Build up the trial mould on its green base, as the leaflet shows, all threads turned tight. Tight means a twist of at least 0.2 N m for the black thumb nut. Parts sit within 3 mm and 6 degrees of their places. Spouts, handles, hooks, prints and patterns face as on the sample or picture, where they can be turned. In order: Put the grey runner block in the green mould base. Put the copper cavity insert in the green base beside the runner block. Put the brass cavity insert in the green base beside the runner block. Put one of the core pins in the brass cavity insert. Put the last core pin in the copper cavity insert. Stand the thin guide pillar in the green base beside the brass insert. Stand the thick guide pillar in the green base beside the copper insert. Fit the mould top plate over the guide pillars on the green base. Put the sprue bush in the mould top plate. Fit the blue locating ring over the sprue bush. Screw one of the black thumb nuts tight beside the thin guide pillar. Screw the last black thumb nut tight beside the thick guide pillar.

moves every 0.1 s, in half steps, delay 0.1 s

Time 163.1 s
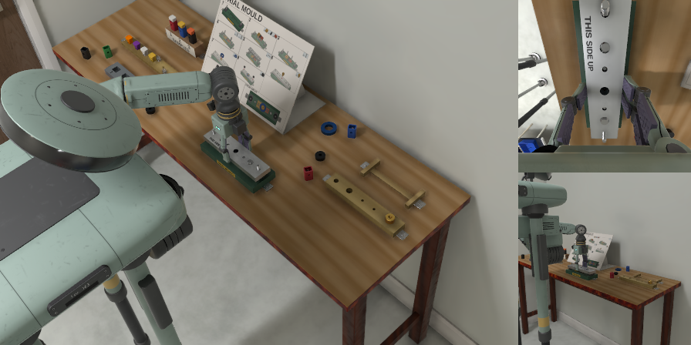C550 R452847561500600500575500566054e365778538

hold
R500498500
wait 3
R500500500500500500510
R500500500500500500509
hold
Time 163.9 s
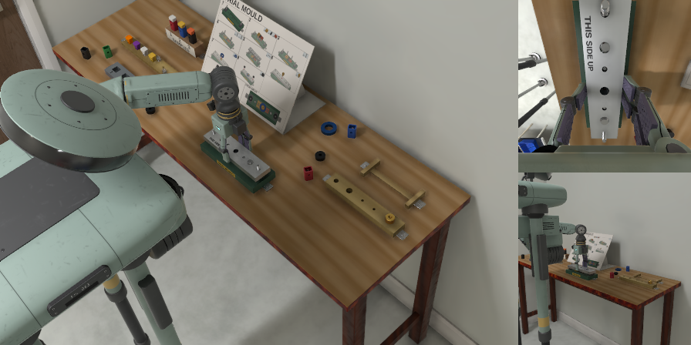C550 R452847561500600500575500566058e365778538

hold
hold
hold
R500486500
R502472498500502500500
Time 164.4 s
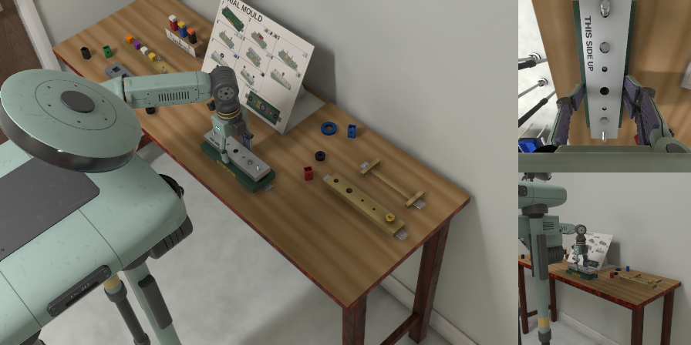C550 R452847561500600500575500566063e365778538

R510456493502508502500
R521446485504516502500e516480503
R542454470508526502500e527508523
R564468455510534501500e548512536
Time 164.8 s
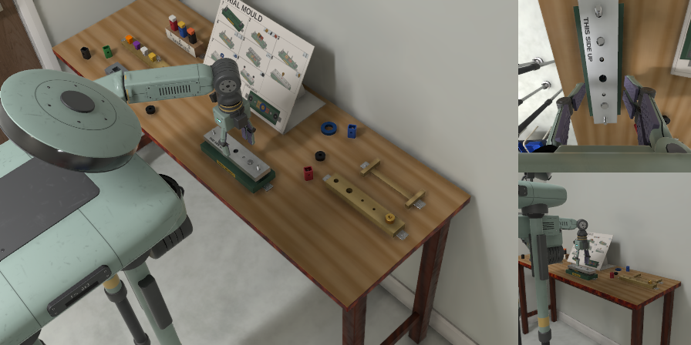C550 R454839560499600501579500562063e366774537

R581486444512540501500
R593494437512546499500
R599498433512548497500
R599500433514548497500e592500537
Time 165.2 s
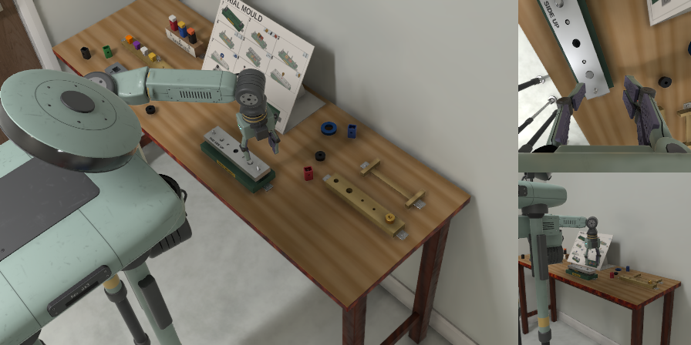C550 R470835548500600510593496536063e379774545

R599502431514550495500e600524541
R597502431512548493500e600528535
R599500433512548491500e603512521
R601500431512548491500
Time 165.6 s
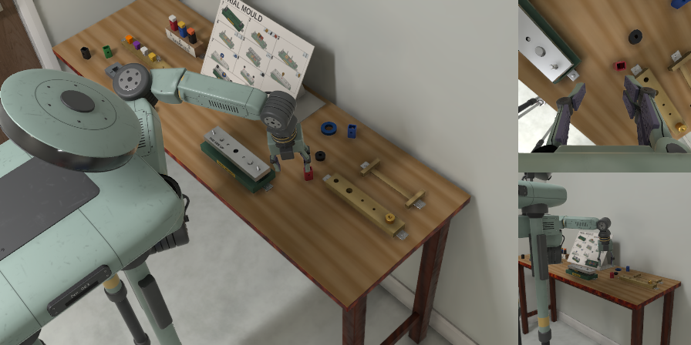C550 R490835534508598518600492502063e400776553

R599500433510548491500
R597500433509548489500
R599500433509548487500
R599500431507548488500
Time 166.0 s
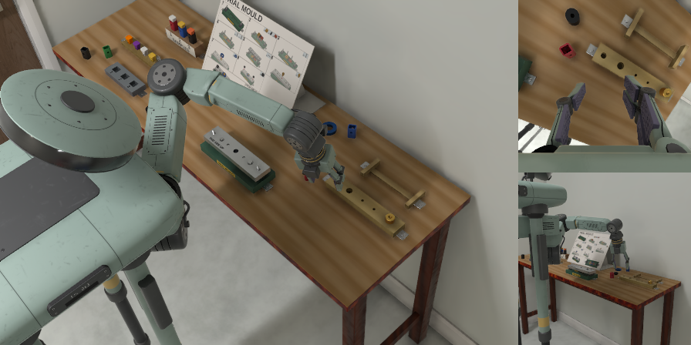C550 R514835518522595521592487462063e421775554

R597500433505546488500
R595502435505546486500
R583506444503540488500
R568510452501534490500
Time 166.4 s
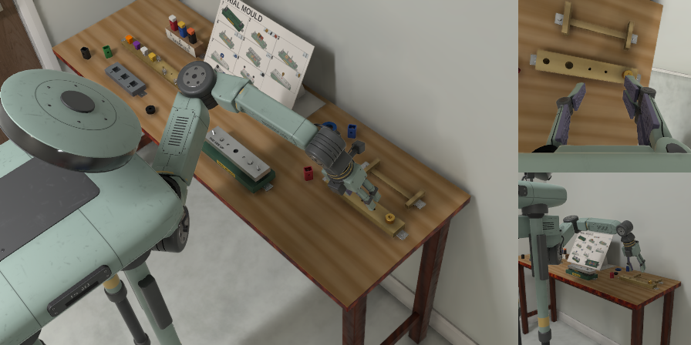C550 R534835503536592515572482433063e439777551

R545514472502522492500
R523518485502512494500
R510512495500506496500
hold
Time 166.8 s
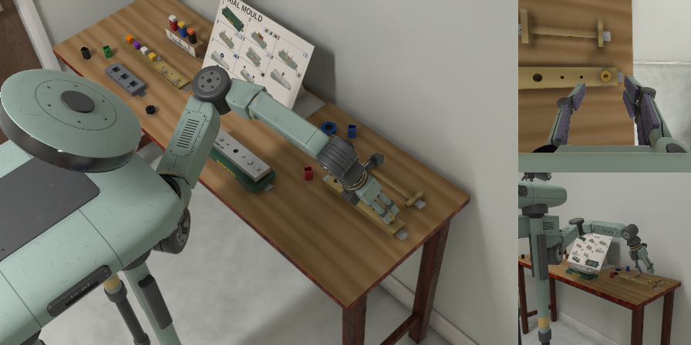C550 R542838497542590511561481423063e447780550

hold
R500500502
hold
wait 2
R506504502498500508474
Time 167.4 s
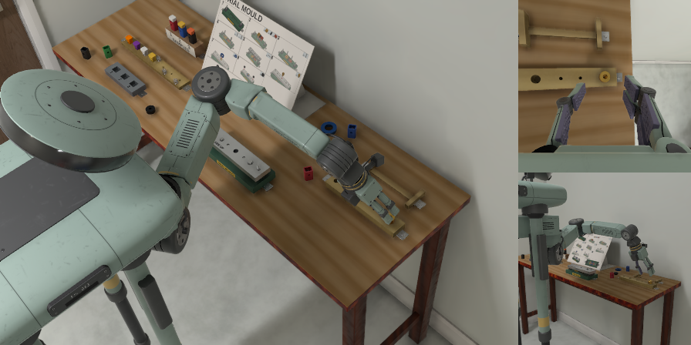C550 R542838498543590510561480423063e447781550

R514508503495498518500
R522514507493498528500
R528520509492500538500
R528526507490500545500
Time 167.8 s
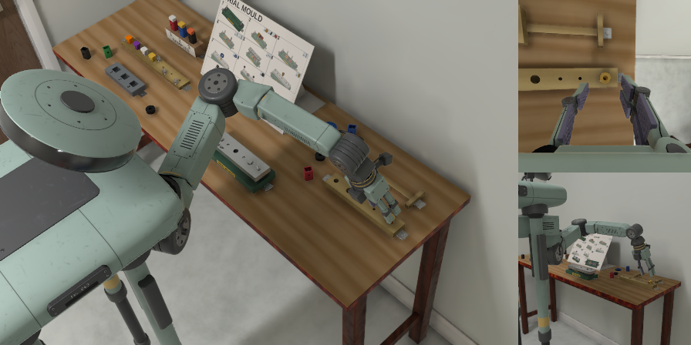C550 R544839498535593508563483424053e453782548

R524530505488500543500
R514532503492500532500
R506532502495500518500
R502528500
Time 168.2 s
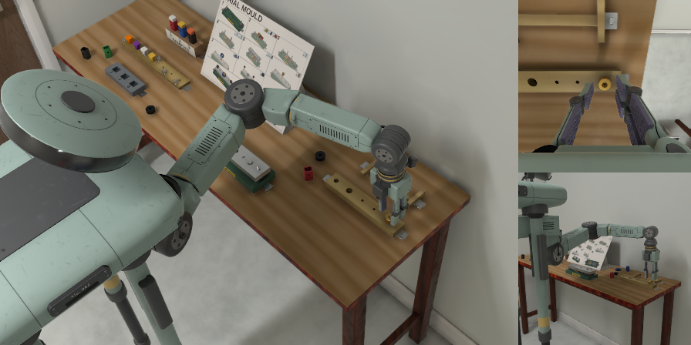C550 R550845500505600501566497425037e467786540

R500524500
R500514500
hold
hold
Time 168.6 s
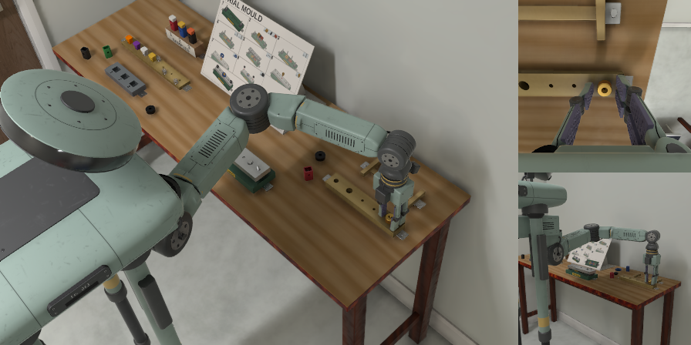C550 R550851500500600499566500425037e469788540

hold
R500500502500500500463
hold
hold
hold
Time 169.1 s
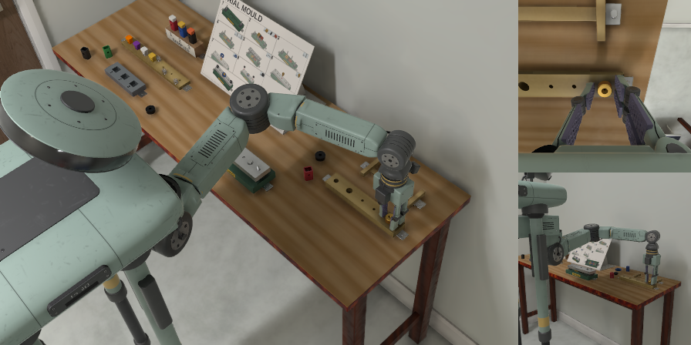C550 R550851500500600499566500425030e469788540

hold
hold
hold
hold
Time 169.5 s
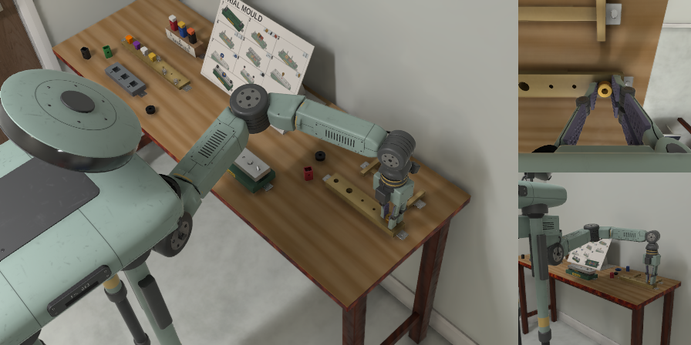C550 R550851500500600499566500425022e469788540

hold
hold
R500486500
R498470500
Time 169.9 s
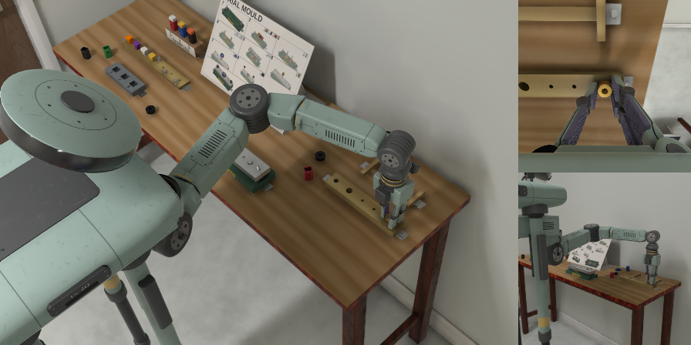C550 R550851500500600499566500425022e469788540

R490460505500504500500
R479460513500510500500
R455466528500522500500
R434474541500532502500e436498539
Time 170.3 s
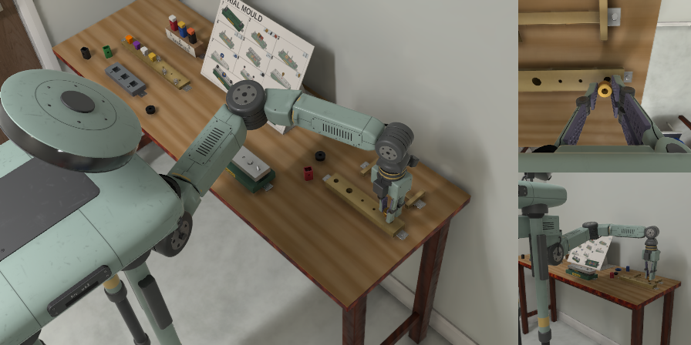C550 R549845500500600500564500423022e466785541

R415480552500538502500
R403484559500544502500
R399486563500546502500
R399486563498548502500
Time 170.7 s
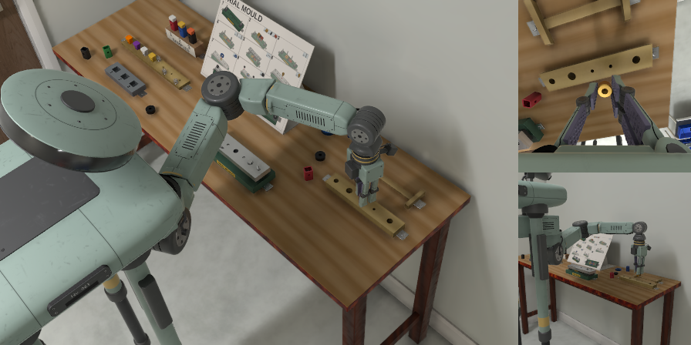C550 R531839511500600500541500409022e450784550

R399486561498548502500
R399484561500546502500
R399484563500546502500
R397486565500548502500
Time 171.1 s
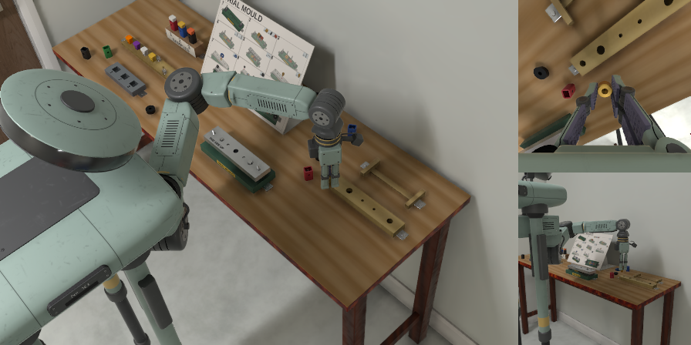C550 R511836524500600500508500400022e426786556

R397486563500548502500e382496496
R399486561500546502500e385494488
R397486563500548502500e385488478
R399490563498546502500e388488470
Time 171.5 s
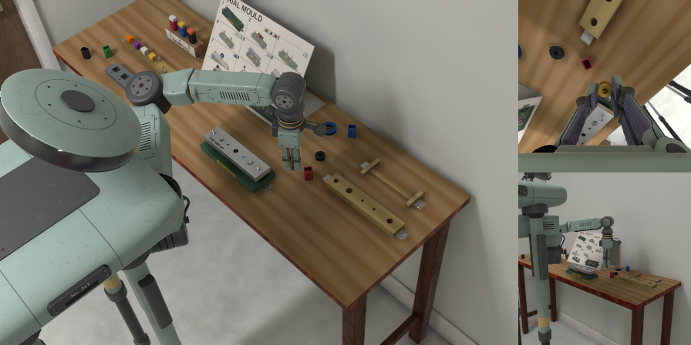C550 R492834536500600500478500402022e402786556

R397494565500548502500e390492464
R399498561500548500500e396494457
R403502559500546500500e408500457
R413504553500540502500e428512464
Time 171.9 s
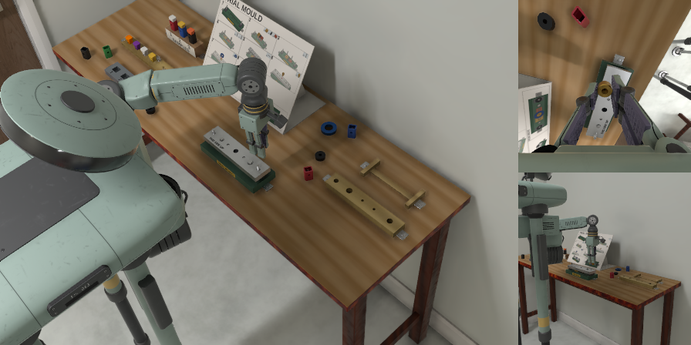C550 R468832551500600500443500418022e378785548

R430510544500530502500e442506467
R450516533500520502500e456490470
R473522517e477492483
R490524507500504500500e492502494
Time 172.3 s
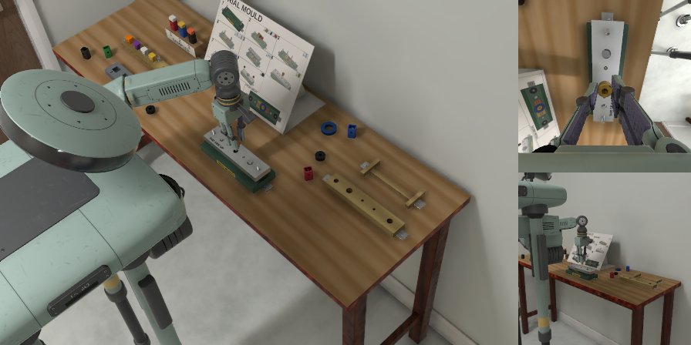C550 R453834560500600500426500433022e366786541

R502518500
hold
hold
hold
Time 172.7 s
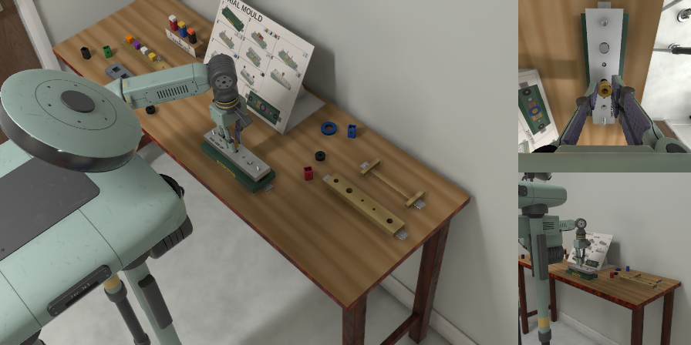C550 R452838561500600500425500434022e364786540

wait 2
R500502502
R500506502
R502508502
R502510500
R500510500
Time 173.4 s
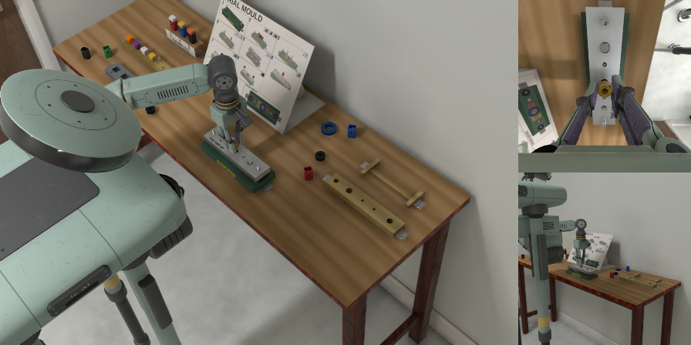C550 R452839561500600500425500434022e365787541

R500510500
R500510500
R500510500
R500510500
